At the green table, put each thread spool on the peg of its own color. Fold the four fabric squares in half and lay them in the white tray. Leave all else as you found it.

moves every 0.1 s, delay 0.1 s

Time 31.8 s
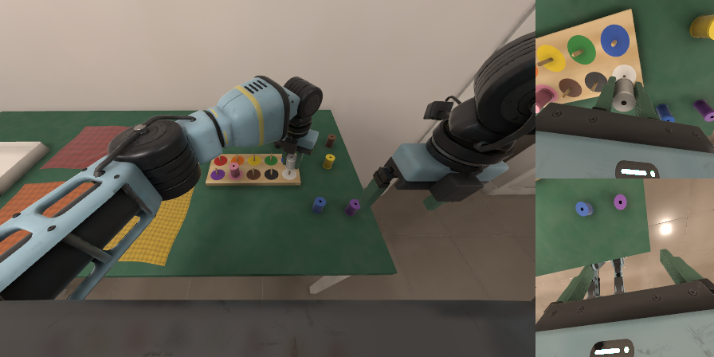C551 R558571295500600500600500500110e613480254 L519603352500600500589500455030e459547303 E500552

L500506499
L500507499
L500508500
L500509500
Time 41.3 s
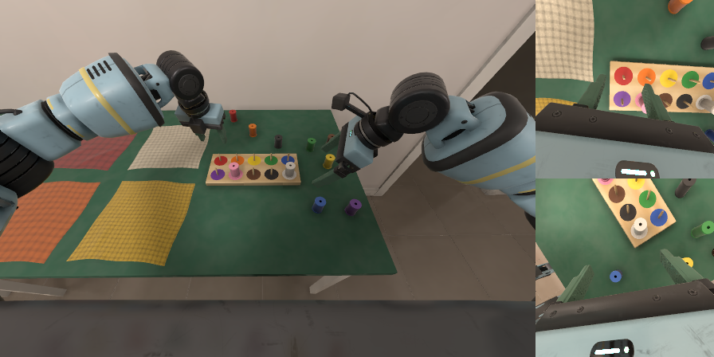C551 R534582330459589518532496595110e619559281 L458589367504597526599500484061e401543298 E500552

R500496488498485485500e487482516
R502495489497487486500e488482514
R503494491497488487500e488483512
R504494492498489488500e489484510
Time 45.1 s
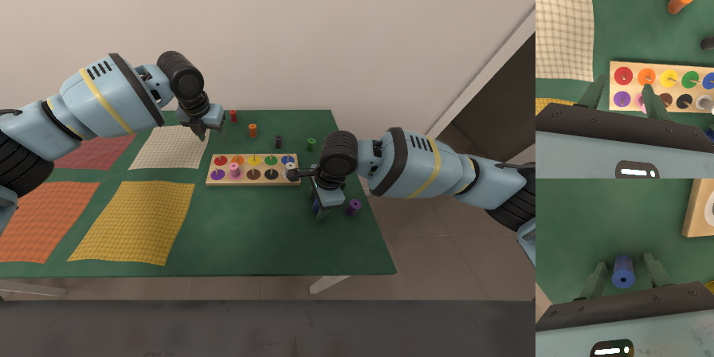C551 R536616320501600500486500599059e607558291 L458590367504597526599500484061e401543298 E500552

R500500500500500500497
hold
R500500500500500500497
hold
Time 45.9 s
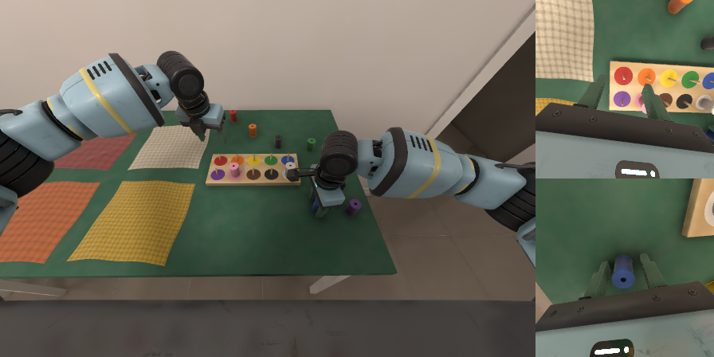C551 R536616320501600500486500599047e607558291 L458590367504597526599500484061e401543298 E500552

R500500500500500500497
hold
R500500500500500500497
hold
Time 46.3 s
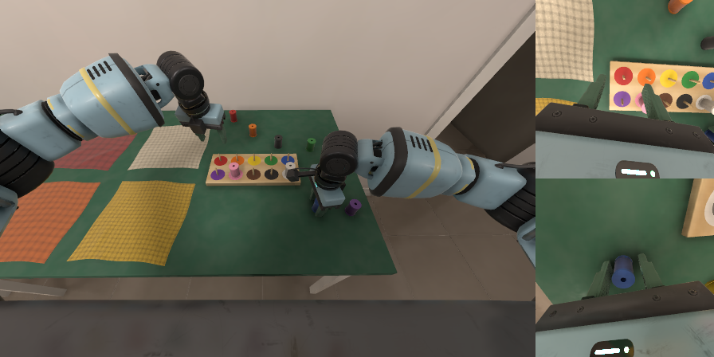C551 R536616320501600500486500599041e607558291 L458590367504597526599500484061e401543298 E500552

R500500500500500500497
hold
R500500500500500500497
hold
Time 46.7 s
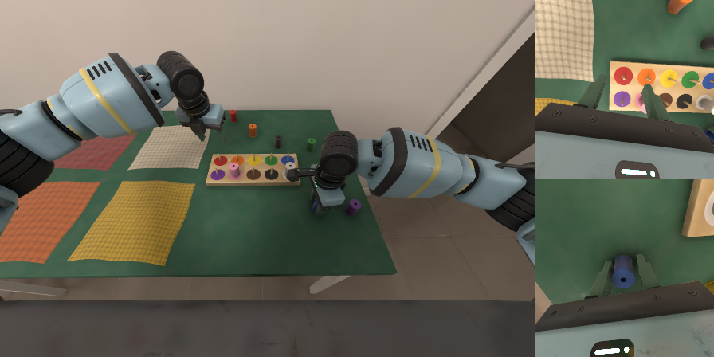C551 R536616320501600500486500599035e607558291 L458590367504597526599500484061e401543298 E500552

R500500500500500500497
hold
R500500500500500500497
hold
R500500500500500500497
hold
R500498500
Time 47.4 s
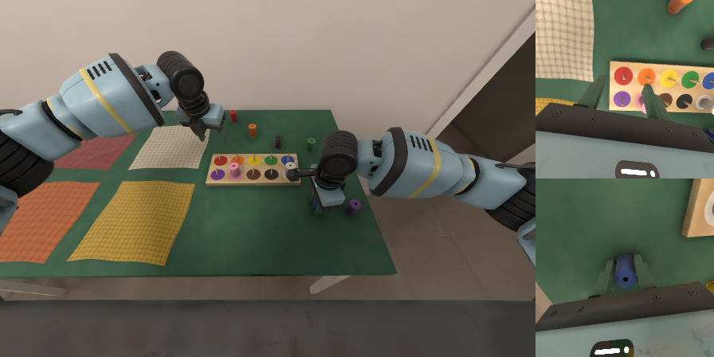C551 R536616320501600500486500599031e607557291 L458590367504597526599500484061e401543298 E500552

R500494500
R500488500
R500482500
R500476500
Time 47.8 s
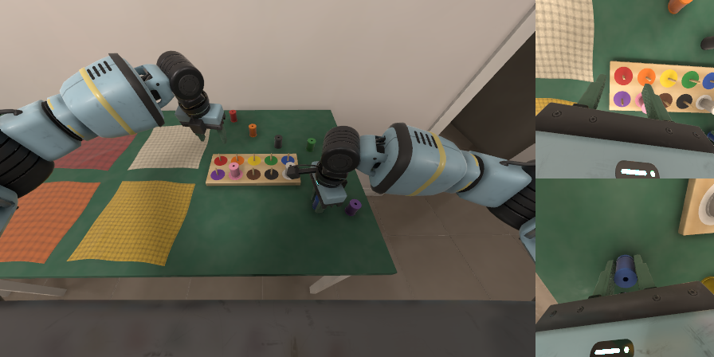C551 R536612320501600500486500599031e607556291 L458590367504597526599500484061e401543298 E500552

R499470501
R497469506500502500500
R495474511500505500500
R493482516500510500500
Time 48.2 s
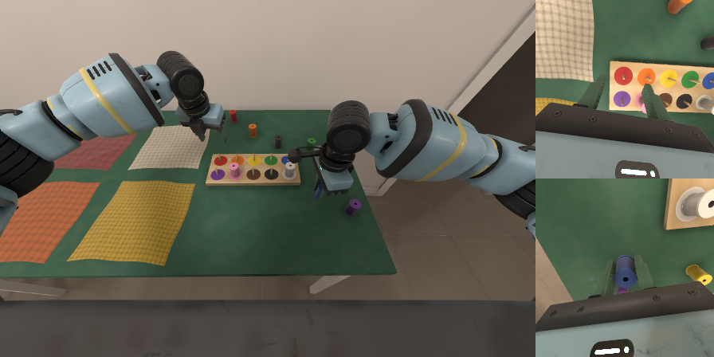C551 R535599322501600501488499599031e606551293 L458590367504596526599500484061e401543298 E500552

R492490519499514500500
R491495523500516500500e485494509
R490499525500517500500
R490501526500517500500
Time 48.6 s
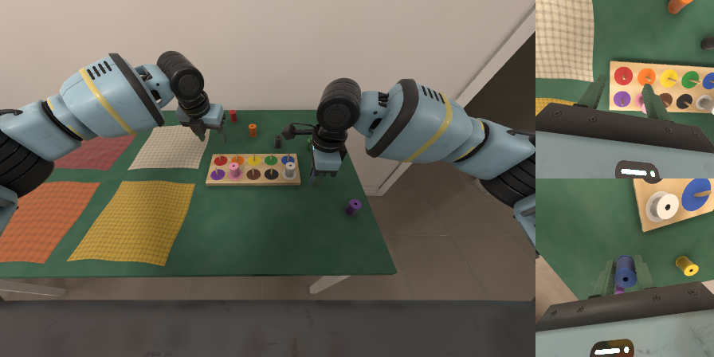C551 R532595331501600500510500600031e601548296 L458590367504597526599500484061e401543298 E500552

R490501526501517500500
R489500526501517500500
R489500526501517501500
R489500526501517501500
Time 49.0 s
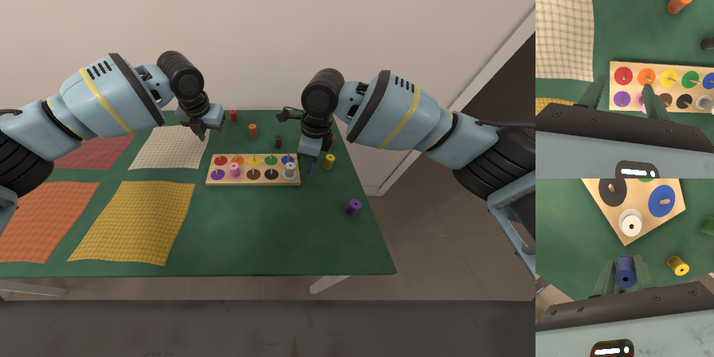C551 R527596342501600500536500593031e592548300 L458590367504597526599500484061e401543298 E500552

R490500526500516500500
R490500526500516500500
R490501525501517500500
R490501524501516500500
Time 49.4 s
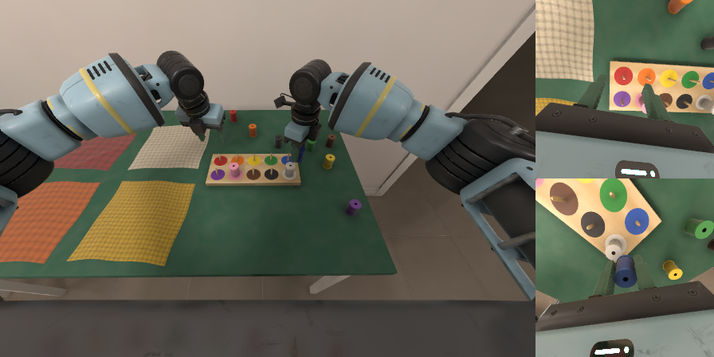C551 R523596354500600500558500581031e581547304 L458590367504597526599500484061e401543298 E500552

R491500522501514500500
R492500520501512500500
R493500516500510500500
R495500512500508500500
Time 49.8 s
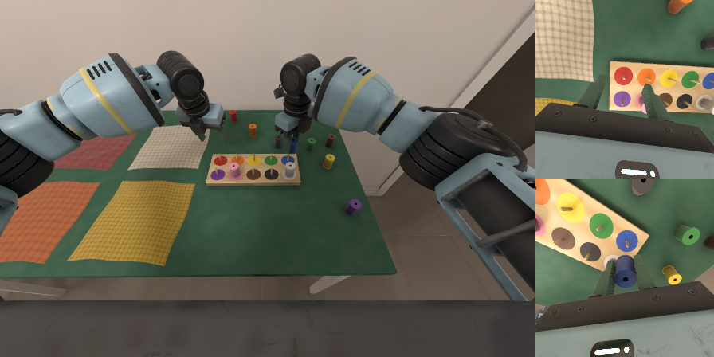C551 R519596363500600500573500569031e570546305 L458590367504597526599500484061e401543298 E500552

R497500508501505500500
R498500504
R499500501500501500500
hold
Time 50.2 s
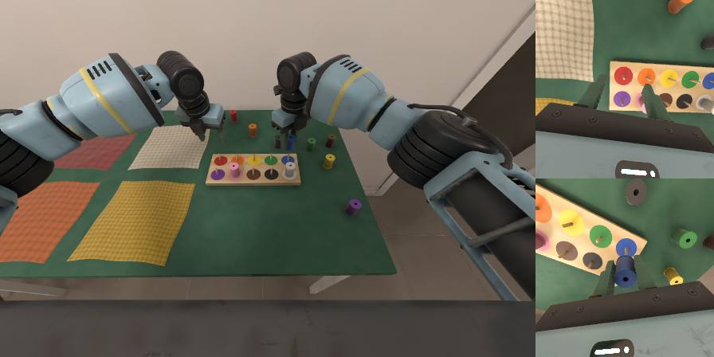C551 R517596366500600500578500562031e564545306 L458590367504597526599500484061e401543298 E500552

hold
R501502501
R501505501
R501508501
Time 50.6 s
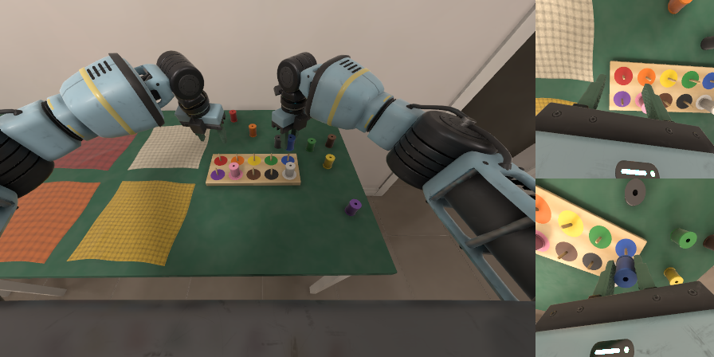C551 R518597367500600500579500562031e564546306 L458590367504596526599500484061e401543298 E500552

R501509502e499501500
R500509502e499501499
R500508501e500501499
R500508500e501502499
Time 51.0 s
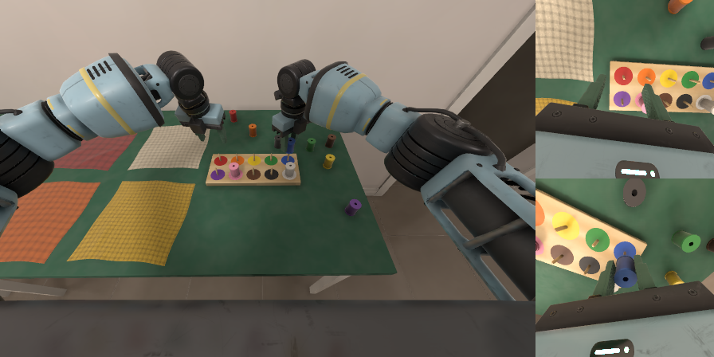C551 R518600367500600500579500562031e564547306 L458590367504596526599500484061e401543298 E500552

R501507500e501504499
R500506500
R500506500
R500507500
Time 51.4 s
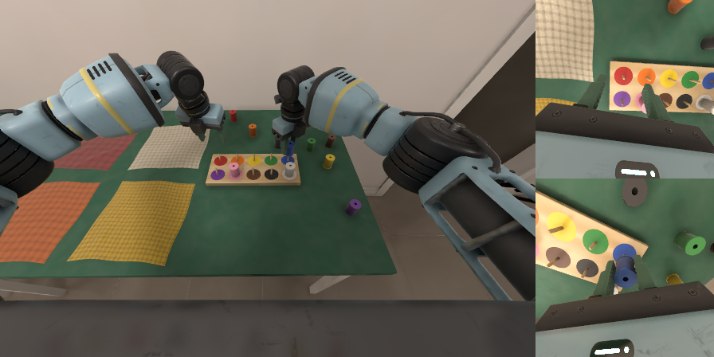C551 R518604367500600500578500562031e563548306 L458590367504596526599500484061e401543298 E500552

R500507500
R500508500
R500509500
R500510500
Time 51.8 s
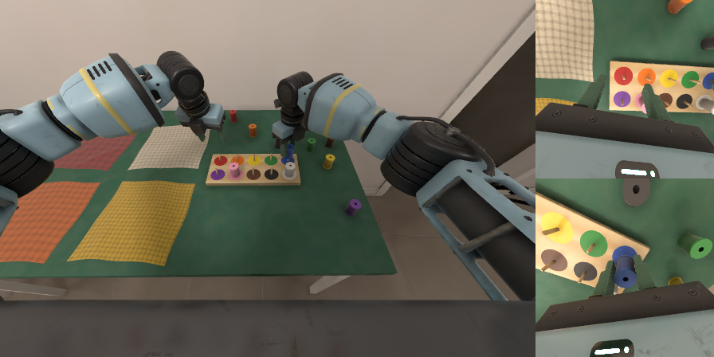C551 R518607367500600500578500562031e563550305 L458590367504597526599500484061e401543298 E500552

R500511500
R500509500
R500505501
R500502500
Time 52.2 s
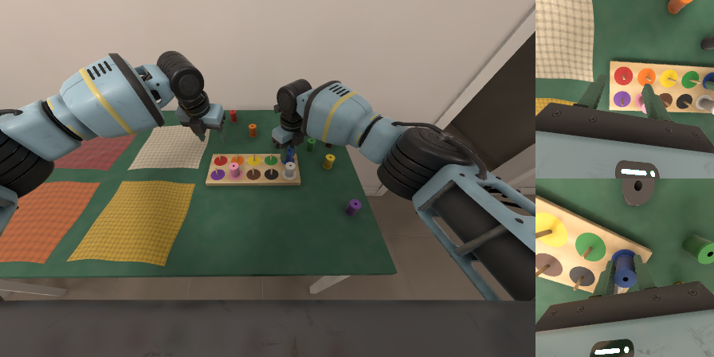C551 R518611367500600500579500562031e563552305 L458590367504597526599500484061e401543298 E500552

R500501500
hold
hold
R500500500500500500515
hold
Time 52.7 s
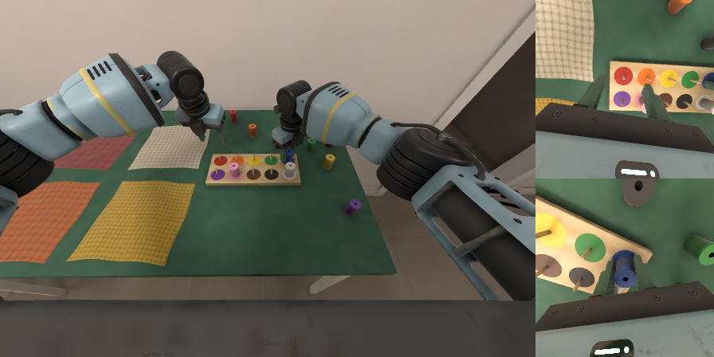C551 R518612367500600500579500562031e562552305 L458590367504597526599500484061e401543298 E500552

hold
hold
hold
R500496500
R500492500
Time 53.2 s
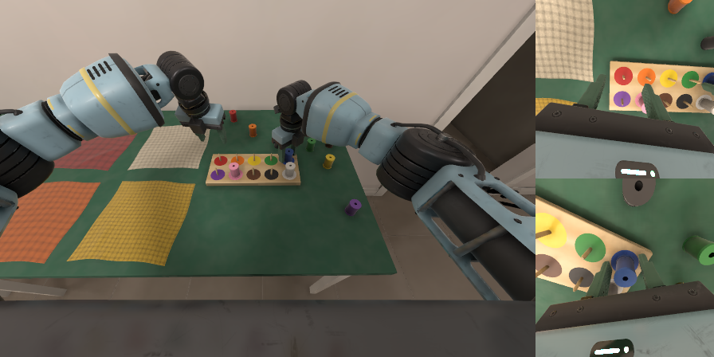C551 R518612367500600500578500562046e562552305 L458590367504597526599500484061e401543298 E500552

R500486500
R500480500
R501474499
R503471496
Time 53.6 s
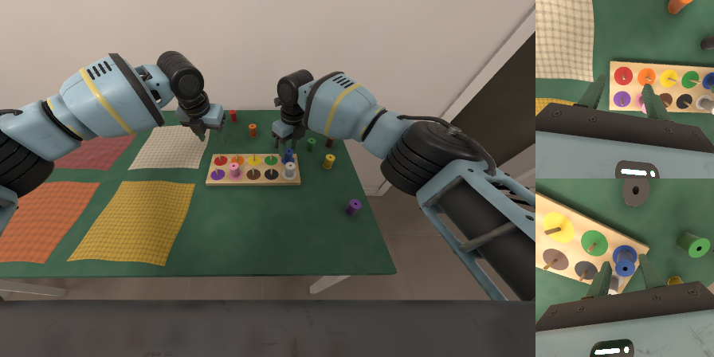C551 R518606367500600500578500562046e563549305 L458590367504597526599500484061e401543298 E500552

R509474489500502500500
R517483481500503500504e536494497
R524491474500504500500e545498494
R528497469500505500500
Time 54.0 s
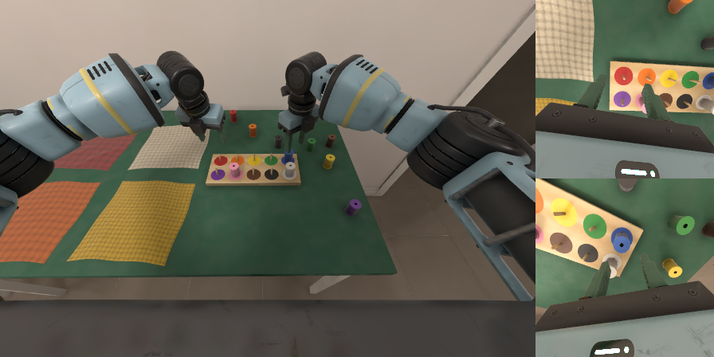C551 R523594361500600501580499559050e573545305 L458590367504597526599500484061e401543298 E500552

R529501466499505500500
R528501466499505500505
R529501467499505500500
R529501467499505501500
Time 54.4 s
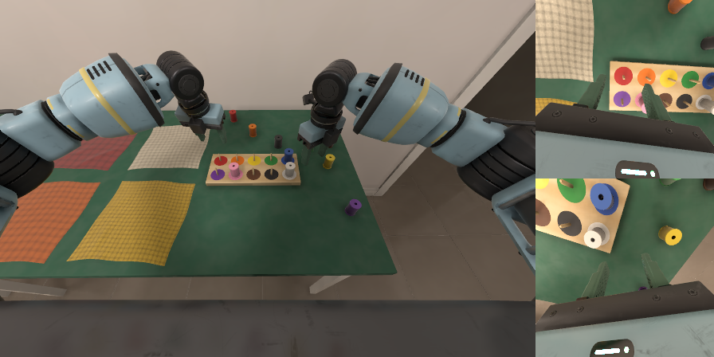C551 R536594346501600501585499553055e593547300 L458590367504596526599500484061e401543298 E500552

R529501466499505501500
R529502466499506500505e535501478
R529501467499506500500e533497477
R528502468499505500500
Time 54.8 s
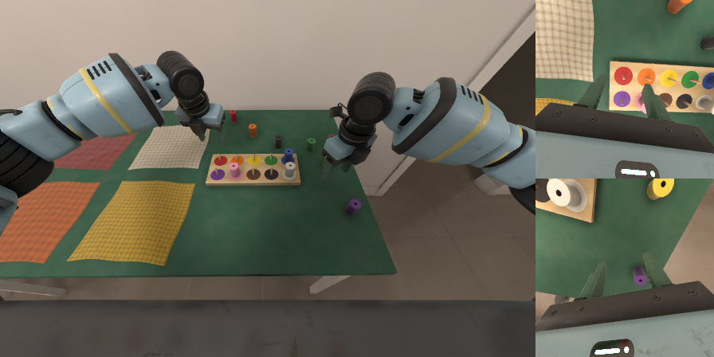C551 R549594332500600501589499546060e610549291 L458590367504596526599500484061e401543298 E500552

R525506472499504500500
R520512477499504500500
R514518484
R508523491500501500503
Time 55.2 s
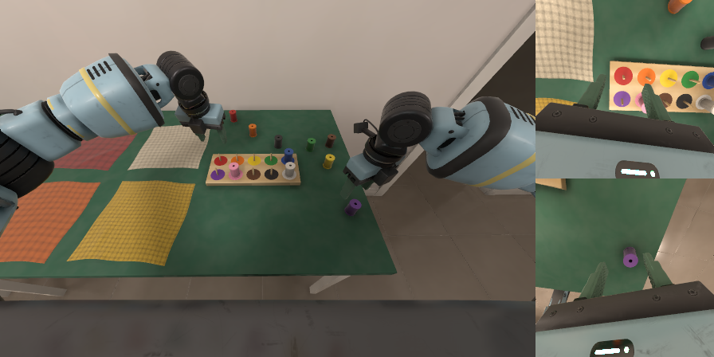C551 R559598320500600501592499540060e622550280 L458590367504596526599500484061e401543298 E500552

R504526496
R501528499
R500526500
R500522500
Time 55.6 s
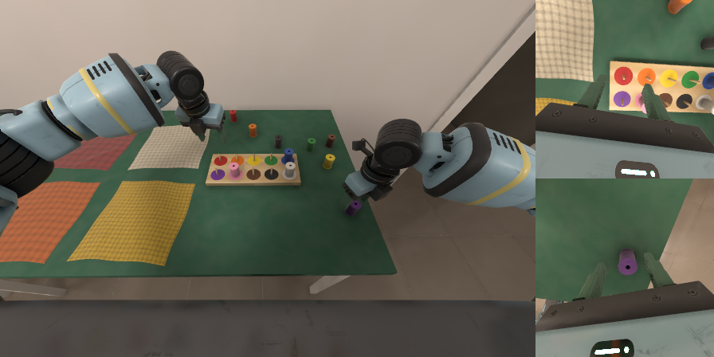C551 R560609318500600501592500540063e624554277 L458590367504597526599500484061e401543298 E500552

R500516500
R500510500
R500504500
R500501500
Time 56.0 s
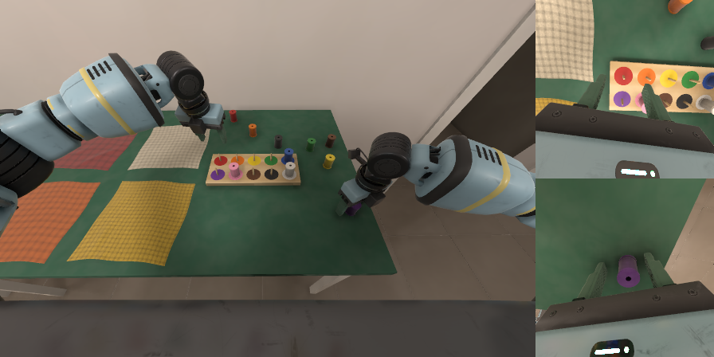C551 R560615318500600501592499540063e624557276 L458590367504597526599500484061e401543298 E500552

hold
hold
R502500501500500500497
R503500501
R502500501500500500497
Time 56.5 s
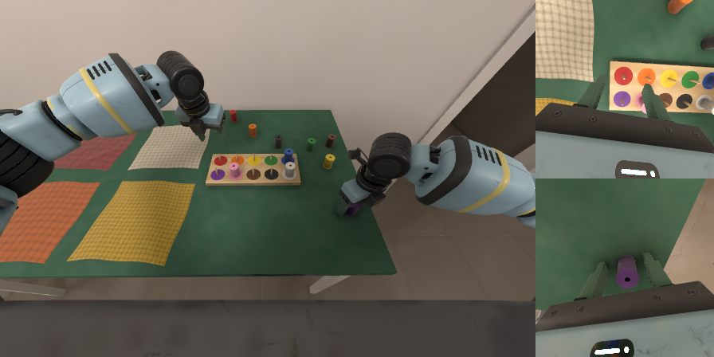C551 R561616318500600501592499540060e624558276 L458590367504596526599500484061e401543298 E500552

hold
R500500500500500500497
hold
R500500500500500500497
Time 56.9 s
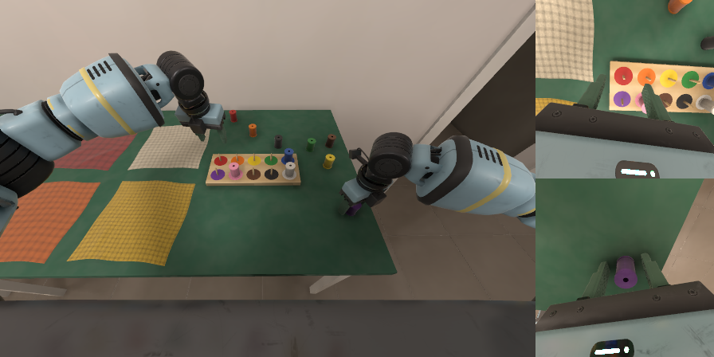C551 R561616319500600501592499540054e624557276 L458590367504597526599500484061e401543298 E500552

hold
R500500500500500500497
hold
R500500500500500500497
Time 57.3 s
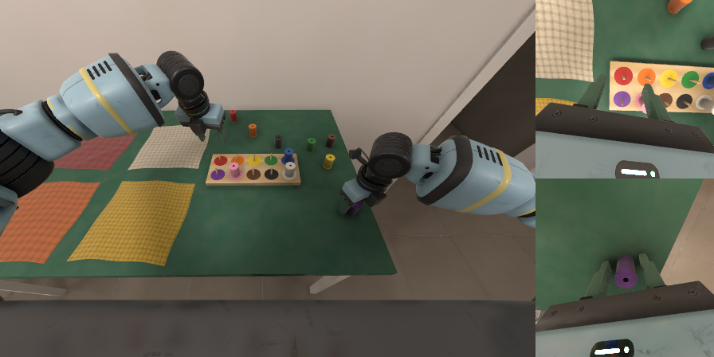C551 R561616319500600501592499540048e624557276 L458590367504597526599500484061e401543298 E500552

hold
R500500500500500500497
hold
R500500500500500500497
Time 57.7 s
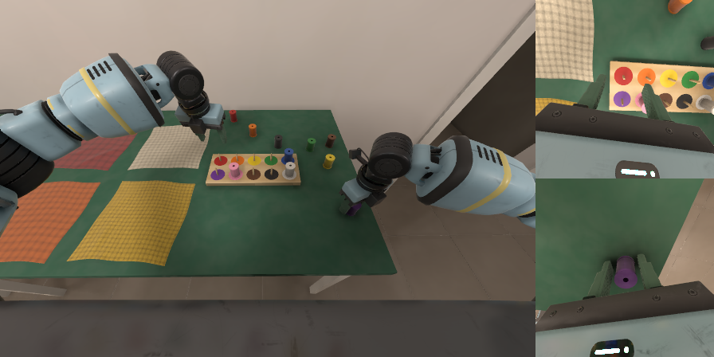C551 R561616319500600501592499540042e624557276 L458590367504597526599500484061e401543298 E500552

hold
R500500500500500500497
hold
R500500500500500500497
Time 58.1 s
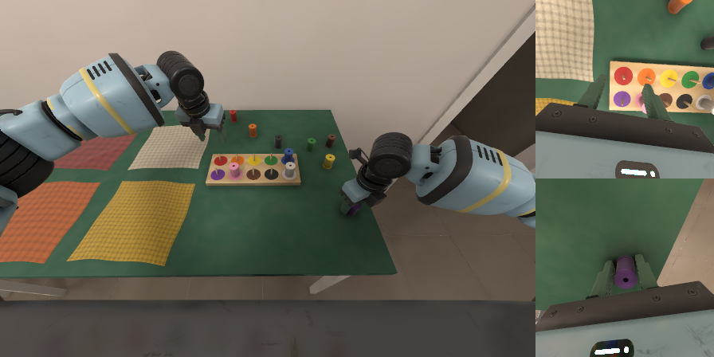C551 R561616319500600501592499540036e624557276 L458590367504597526599500484061e401543298 E500552

hold
R500500500500500500497
hold
R500500500500500500497
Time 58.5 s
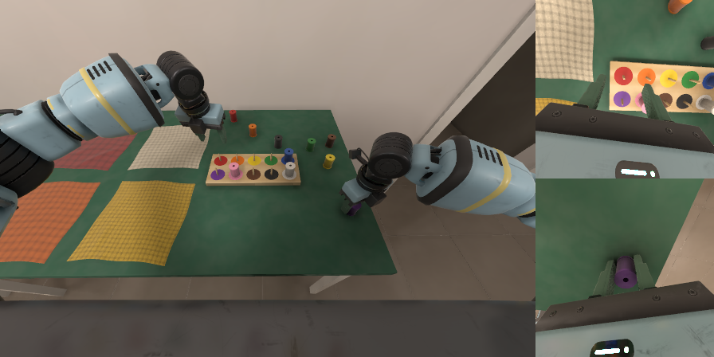C551 R561616319500600501592499540031e624557276 L458590367504597526599500484061e401543298 E500552

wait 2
R500499500
R500496500
R500492500
R500486500e501491502
R500480500
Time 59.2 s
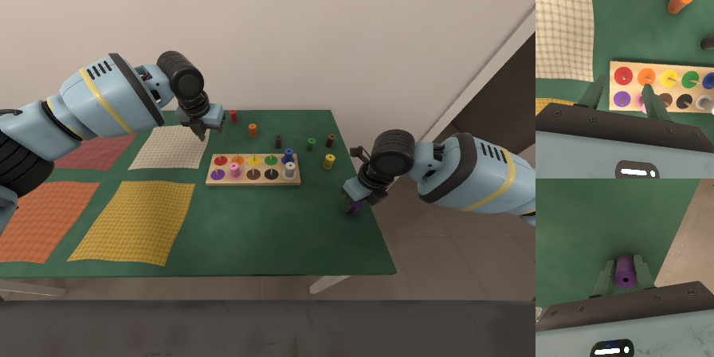C551 R561613319500600501592500540031e625557276 L458590367504597526599500484061e401543298 E500552

R500474500
R500471500
R500473500
R500478499
